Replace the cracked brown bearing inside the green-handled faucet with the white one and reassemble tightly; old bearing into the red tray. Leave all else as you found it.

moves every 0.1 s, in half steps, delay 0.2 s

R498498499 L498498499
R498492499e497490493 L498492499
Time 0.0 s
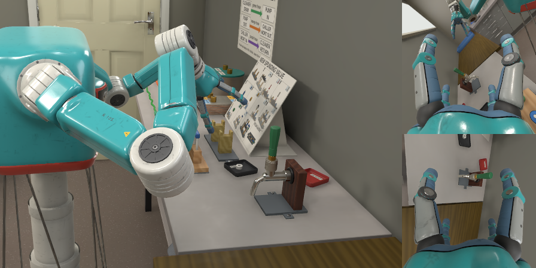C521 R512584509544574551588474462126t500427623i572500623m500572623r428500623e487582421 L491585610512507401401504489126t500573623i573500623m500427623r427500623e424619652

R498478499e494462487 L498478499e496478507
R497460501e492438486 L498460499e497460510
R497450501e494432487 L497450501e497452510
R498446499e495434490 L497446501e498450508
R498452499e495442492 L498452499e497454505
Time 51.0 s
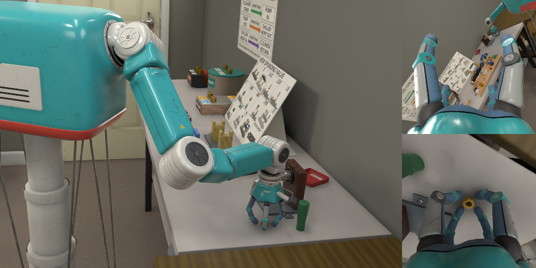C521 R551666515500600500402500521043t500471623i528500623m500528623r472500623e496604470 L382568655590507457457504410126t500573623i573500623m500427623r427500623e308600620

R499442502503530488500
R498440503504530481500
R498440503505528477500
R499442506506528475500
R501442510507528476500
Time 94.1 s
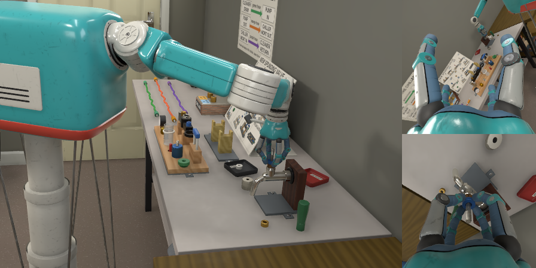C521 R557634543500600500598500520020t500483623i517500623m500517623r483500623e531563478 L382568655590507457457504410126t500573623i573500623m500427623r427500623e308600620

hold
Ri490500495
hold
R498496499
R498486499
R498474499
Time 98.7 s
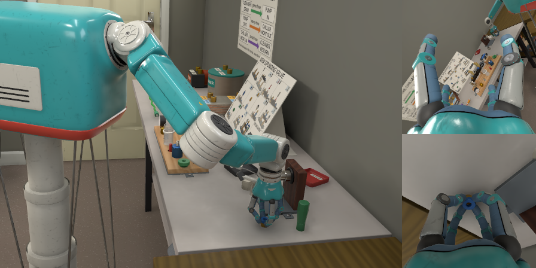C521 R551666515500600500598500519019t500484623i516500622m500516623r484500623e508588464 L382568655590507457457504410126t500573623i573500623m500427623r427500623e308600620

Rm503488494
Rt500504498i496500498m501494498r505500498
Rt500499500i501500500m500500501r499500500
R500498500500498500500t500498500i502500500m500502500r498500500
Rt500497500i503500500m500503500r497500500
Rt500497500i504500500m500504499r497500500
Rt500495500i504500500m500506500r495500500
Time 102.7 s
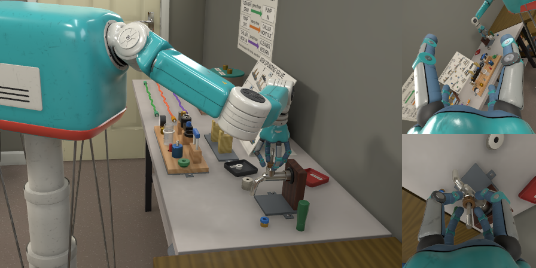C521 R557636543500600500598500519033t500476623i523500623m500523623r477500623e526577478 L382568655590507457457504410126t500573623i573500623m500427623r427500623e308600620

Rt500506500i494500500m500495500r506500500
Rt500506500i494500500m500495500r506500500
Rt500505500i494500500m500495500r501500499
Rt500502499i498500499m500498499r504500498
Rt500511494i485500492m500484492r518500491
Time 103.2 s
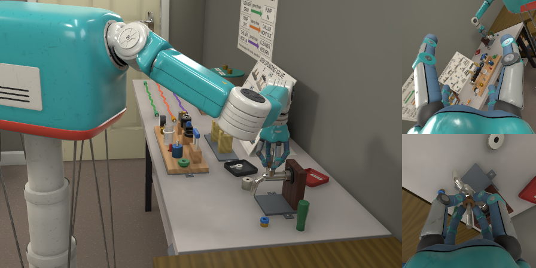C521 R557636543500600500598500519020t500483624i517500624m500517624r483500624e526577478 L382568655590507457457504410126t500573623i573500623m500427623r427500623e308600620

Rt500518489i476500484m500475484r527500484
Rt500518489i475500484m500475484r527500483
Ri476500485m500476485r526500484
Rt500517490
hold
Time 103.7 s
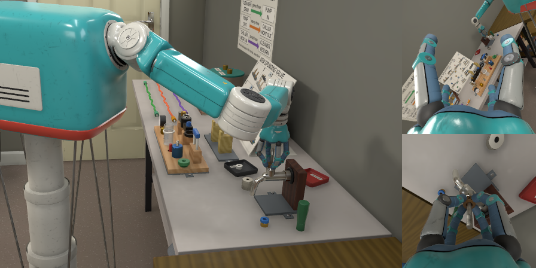C521 R557636543500600500598500519017t500485623i515500623m500515623r485500623e526577478 L382568655590507457457504410126t500573623i573500623m500427623r427500623e308600620

hold
R500486500
R500472500500502500500
R500446500500508500500t500518489i475500484m500475484r527500483
R500426500501512498500t500520488i472500481m500472481r530500480
R499420502501514498500t500522485i470500478m500470477r532500476
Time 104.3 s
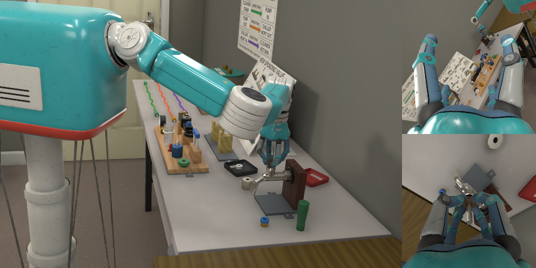C521 R557630543499600500599501515016t500485623i515500623m500515623r485500623e527575478 L382568655590507457457504410126t500573623i573500623m500427623r427500623e308600620

R504418505502514497500t500523485i468500477m500468477r533500475
R518438520503514490500i469500477
R532472536506514483500m500469477
R549514551510514476500e515514533
R559532561514514473500t500518490i476500485m500475484r527500483e515524537
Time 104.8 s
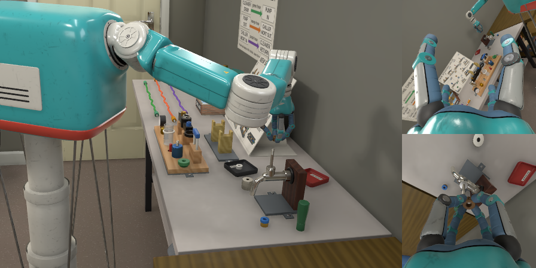C521 R562616549510599504599490502016t500485623i515500622m500515622r485500623e530569480 L381568655590507457457504410126t500573623i573500623m500427623r427500623e308600620

R561536565515514472500e515526542
R559538564514514473500t500520488i473500482m500472481r529500480e514528543
R558544563512514479500t500522485i470500478m500470478r532500476e513534552
R559550561510512487500t500523485i469500477m500469477r533500475e510540560
R560552562509512494500e509542571
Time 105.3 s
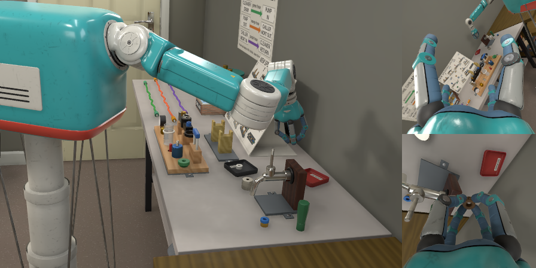C521 R579628567533594512594469487016t500485623i515500622m500515622r485500623e534577492 L382568655590507457457504410126t500573623i573500623m500427623r427500623e308600620

R559554561507512500500
R556556558506512501500
R555560556506514501500
R551564552507514504500
R547566550509512505500
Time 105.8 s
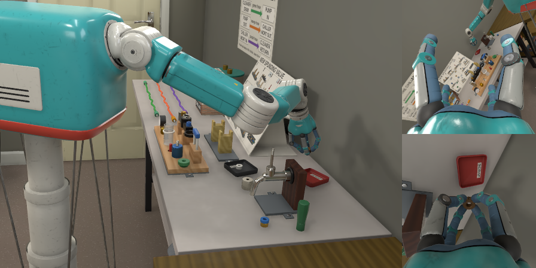C521 R594643582534593513592469475016t500486623i515500622m500515622r485500623e536587515 L382568655590507457457504410126t500573623i573500623m500427623r427500623e308600620

R535558535507510504500
R522548522505508503500
R511532509503504502500
R503520502t500520487i472500481m499471480r530500479
R500508500502500501500t500516490i477500486m499477485r525500484
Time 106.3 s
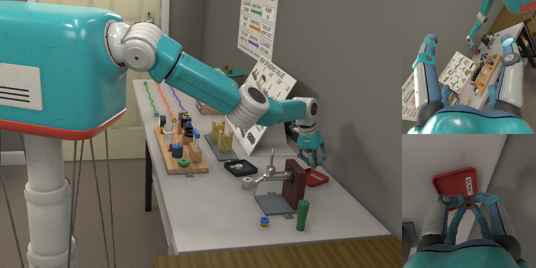C521 R602658591532594515591475466016t500486623i515500622m500515622r485500623e534590535 L382568655590507457457504410126t500573623i573500623m500427623r427500623e308600620

Rm499477485
Rm499477485
R499498497m499477485
hold
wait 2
R499510497
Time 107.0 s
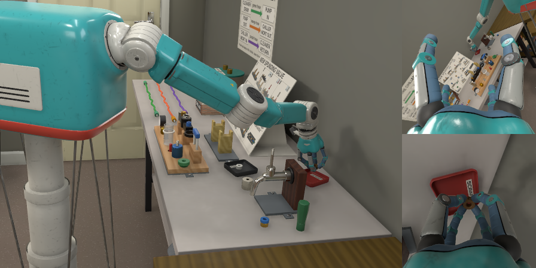C521 R602659591531594516591475466016t500485623i515500623m500515622r485500623e533591536 L382568655590507457457504410126t500573623i573500623m500427623r427500623e308600620

R499524497
R498530499
R499528502
R498522499
R499514497
hold
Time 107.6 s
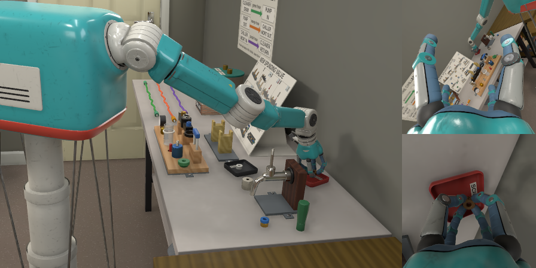C521 R602667591531594516591475466016t500485623i515500623m500515622r485500623e532592540 L382568655590507457457504410126t500573623i573500623m500427623r427500623e308600620

R498500499t500517491m499477485
Rm499477485
Rm499477485
Rt500514493i481500490m499481489r521500488
Rt500505498i493500497m500493497r508500497
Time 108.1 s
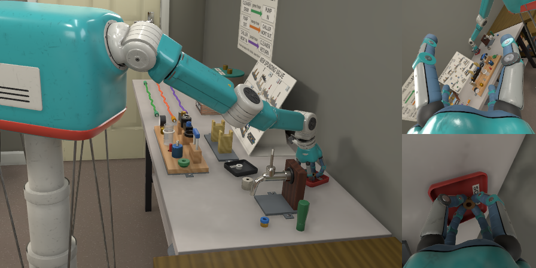C521 R602668591532594516591475466016t500485623i515500623m500515622r485500623e531592541 L382568655590507457457504410126t500573623i573500623m500427623r427500623e308600620

Rt500499500i501500500m500501500r499500500
R501498498t500498500i502500500m500502500r498500500
Rt500496500i502500500m500502500r497500500
Rt500496500i503500500m500503500r496500500
R498496499t500494500i504500499m500504500r493500500
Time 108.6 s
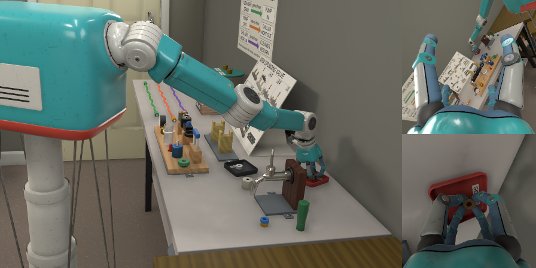C521 R602668591531594516591475466021t500483623i518500623m500518623r484500623e531592541 L382568655590507457457504410126t500573623i573500623m500427623r427500623e308600620

R498482499t500493501r492500500
R497466498501502498500t500494501i502500500e505504473
R482450503504506500500t500499500r498500500e505506454
R463444508506506501500t500501500r501500500e506506440
R436448513506506501500t500502500e502510436
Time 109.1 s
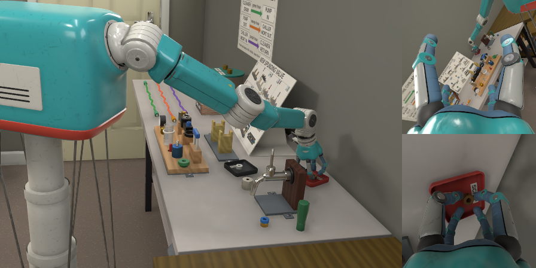C521 R600662591532593516590476464032t500476623i522500623m500522623r476500623e532593535 L382568655590507457457504410126t500573623i573500623m500427623r427500623e308600620

R412460517508508502500e493518438
R403470521510508503500e488520451
R399478523510506503500e482524464
R398484522508506502500
R398492522505506503500
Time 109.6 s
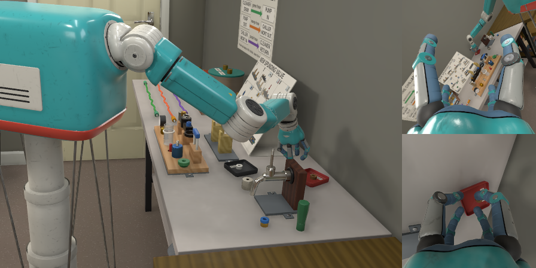C521 R581652595532593520588480457031t500478623i522500623m500522623r478500623e530597520 L382568655590507457457504410126t500573623i573500623m500427623r427500623e308600620

R399500523500508507500
R402506523495508511500e478530522
R409512522489508519500e478528536
R423518519484506526500e483520548
R445524513481506531500
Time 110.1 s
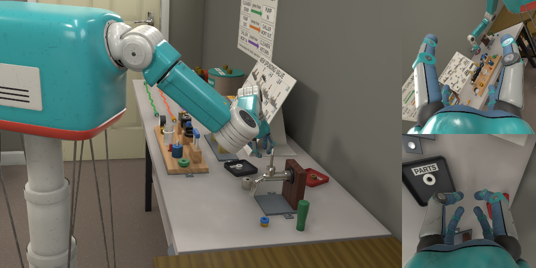C521 R553652602527595518586485451030t500478623i522500623m500522623r478500623e525605523 L382568655590507457457504410126t500573623i573500623m500427623r427500623e308600620

R464526509481504531500
R481520505484502526500
R492514502489500519500
R498506499494500510500
hold
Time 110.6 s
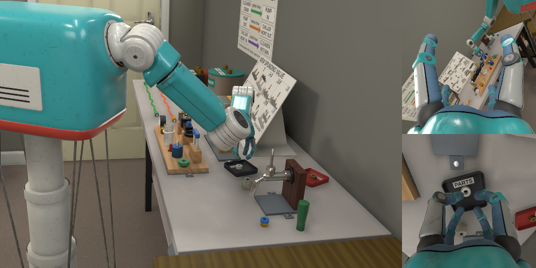C521 R541659604501600501586500448030t500478623i522500623m500522623r478500623e523606534 L382568655590507457457504410126t500573623i573500623m500427623r427500623e308600620

hold
hold
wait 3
R497512501t500502499i497500499m500497499r503500499
R495526504t500506498i492500497m500492497r508500497
R498534503t500502499i497500499m500497499r502500499
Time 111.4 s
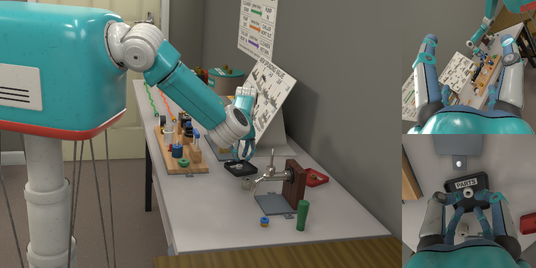C521 R541661604500600500586500448030t500478623i522500623m500522623r478500623e523606535 L382568655590507457457504410126t500573623i573500623m500427623r427500623e308600620

R499532502t500505499i494500498m500493498r506500498
R498524499t500498501i503500502m500504502r497500502
R499516497i504500502m500504502
R499510497t500496501i505500502m500505502r496500502
Rt500498501
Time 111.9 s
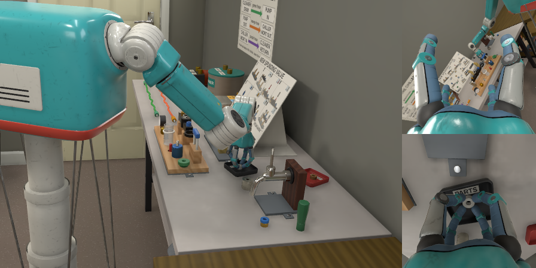C521 R541669605500600500586500448025t500481623i519500623m500519623r481500622e521607536 L382568655590507457457504410126t500573623i573500623m500427623r427500623e308600620

Rm500503501
hold
Rt500503500i497500500m500498501r502500501
Rt500504500i496500500m500496501r503500501
Rt500505500i495500500r504500500
Rt500505500i495500500m500494500r505500500
Rt500499500i495500500m500498500r506500500
R498504499500500500500t500503498i495500497m500494497r506500497
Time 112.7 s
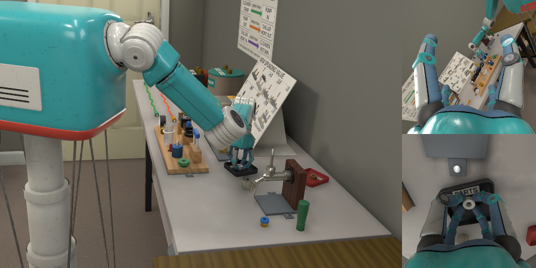C521 R541668605500600500586500448020t500484624i517500624m500517624r483500623e521607536 L382568655590507457457504410126t500573623i573500623m500427623r427500623e308600620

Rt500509495i488500493m500486493r513500493
Rt500514493i481500489m500480489r519500489
Rm500480489r519500489
Ri482500490
hold
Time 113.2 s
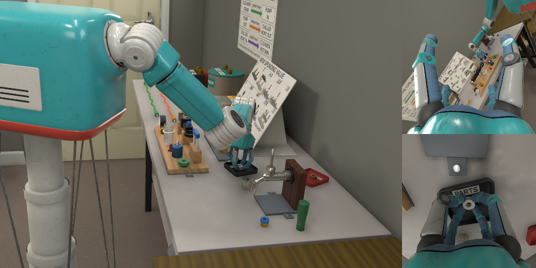C521 R541669605500600500586500448017t500485622i515500622m500516623r484500622e521607536 L382568655590507457457504410126t500573623i573500623m500427623r427500623e308600620

Rr518500490
Rm500481490
R497500501
R497490501
R498476499e499500497
R503452490502500497500
R504434474505500491500
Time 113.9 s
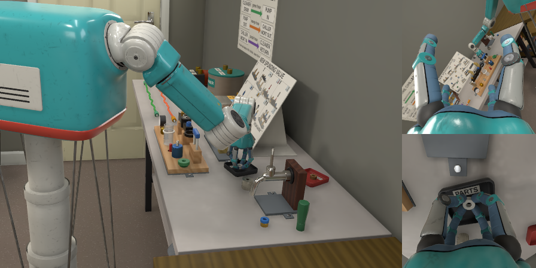C521 R541665605500600500586500448017t500485622i515500622m500515623r485500622e521607536 L382568655590507457457504410126t500573623i573500623m500427623r427500623e308600620

R509424454509500485500
R512422437513500478500e518486413
R515424429516500474500e511484401
R515428425516500474500e507478399
R516432423513500478500e505472403
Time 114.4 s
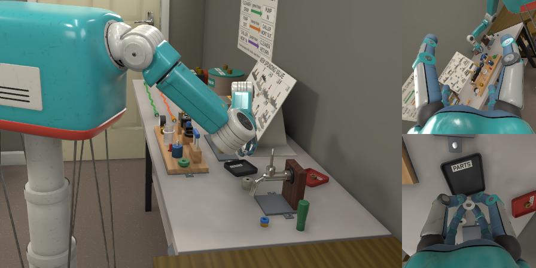C521 R545645590519598511585490448017t500485622i515500622m500515623r485500622e525603517 L382568655590507457457504410126t500573623i573500623m500427623r427500623e308600620

R518434420510500483500e500468407
R519436418505500491500e497464416
R520438416e494462424
R520442416497500505500e494462433
R521446415494500510500e492462439
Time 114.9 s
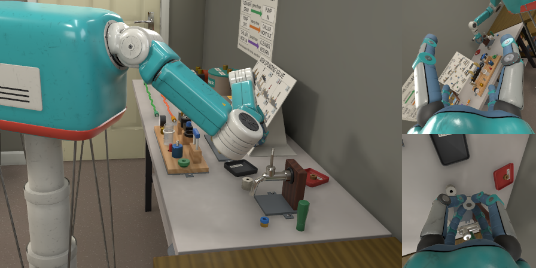C521 R550629571529594518583484447017t500485622i515500622m500515623r485500622e525594492 L382568655590507457457504410126t500573623i573500623m500427623r427500623e308600620

R525450412488500516500e498456450
R524458414484500523500e506436455
R522474425483500527500e510432464
R517492440483500527500e512438477
R510506464488500521500e511462493
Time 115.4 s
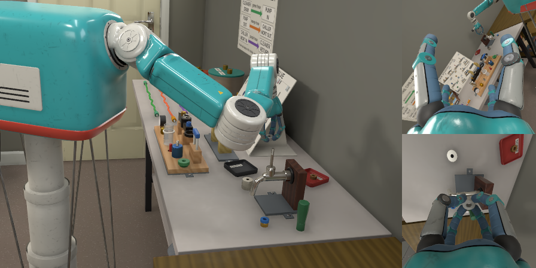C521 R556618548512599507585494448017t500485622i515500622m500515623r485500622e525580478 L382568655590507457457504410126t500573623i573500623m500427623r427500623e308600620

R505510484492500514500
R501508494493500508500
hold
R500498500500500500500
hold
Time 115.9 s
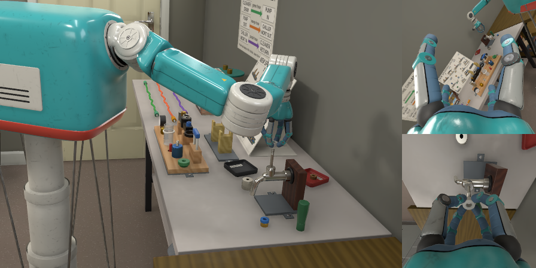C521 R557620543500600499586500448017t500485622i515500622m500515623r485500622e528574478 L382568655590507457457504410126t500573623i573500623m500427623r427500623e308600620

hold
R498506499t500519488i473499482m500473482r527499483
R498516499t500524483i467499474m500466474r533499475
R498520499t500525483i466499473m500466473r534499474
R500520500i467499473
R500522500i467499473m500466473
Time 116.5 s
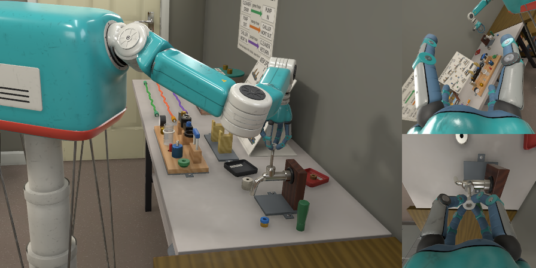C521 R557623543500600500586500448015t500486622i514500622m500515622r485500622e527575478 L382568655590507457457504410126t500573623i573500623m500427623r427500623e308600620

R499530497i467499474r534499474
R499538497
R499540497
R499540497
R499540497
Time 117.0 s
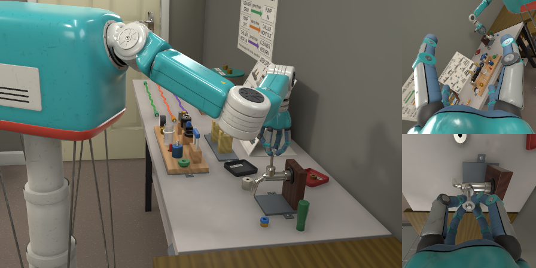C521 R557629543501600500586499448015t500486622i514500621m500515622r485500622e527577478 L381568655590507457457504410126t500573623i573500623m500427623r427500623e308600620

R499540497
R499540497
R499538497
R499532497
R499524497
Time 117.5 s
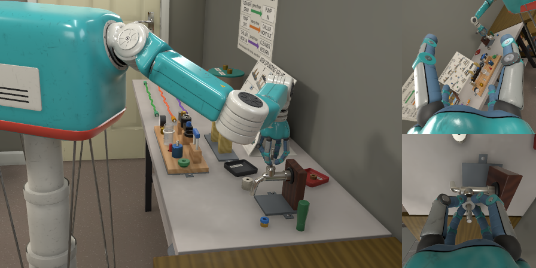C521 R557636543501600500586499448015t500486622i514500621m500515622r485500622e526580478 L381568655590507457457504410126t500573623i573500623m500427623r427500623e308600620

hold
R499514497
hold
R499512497t500519488i474499483m500473482r527499482
R499506497t500507496i490500495m500490495r510500495
R499500497t500499500i501500500m500501500r499500500
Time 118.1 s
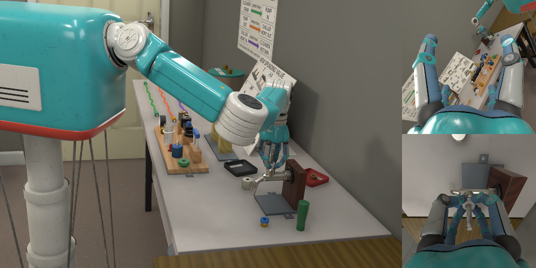C521 R557637543501600500586499448016t500486622i514500622m500515622r485500622e525580478 L381568655590507457457504410126t500573623i573500623m500427623r427500623e308600620

R501498498t500498500i502500500m500502500r498500500
R501494498t500498500r498500500
Rm500501500
hold
hold
R498496499t500503501i497500501m500496501r504500501
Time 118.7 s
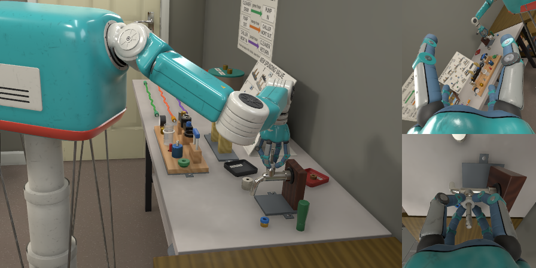C521 R557636543500600500586500448022t500482622i517500622m500518623r482500623e526580478 L382568655590507457457504410126t500573623i573500623m500427623r427500623e308600620

R498494499
Rt500504500i499500500m500496500r504500500
Rt500505497i493500496m500492496r508500496
Rt500515491i478500487m500478486r522500486
Rt500523484i467500476m500467474r533500475
Rt500525482i466500472m500465471r535500472
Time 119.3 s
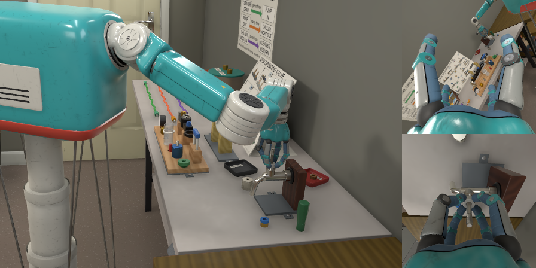C521 R557636543500600500586500448017t500485623i515500622m500515623r485500623e526580478 L382568655590507457457504410126t500573623i573500623m500427623r427500623e308600620

Ri466500473m500466472r534500473
R500498500m500466473
R501500498t500524484i467500474
R499502497
hold
hold
